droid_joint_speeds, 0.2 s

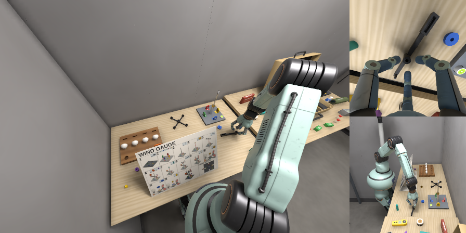R joints 45 46 99 8 31 -45, 350 -370 56, 0 0 -100, 99 -12 0, 38, tips 0 -27 147, 24 14 147, -24 13 147. Torso joints 305. Base. Camera 43 189 771, 60 -17 -78, -27 -96 0

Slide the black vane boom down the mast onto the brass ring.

[0.02, 0.20, -0.11, 0.02, -0.09, -0.04, 0.73, 0.000, 0.000, 0.000, 0.000, 0.000, 0.000, 0.000, 0.000, 0.000, 0.000, 0.000, 0.000, 0.00]
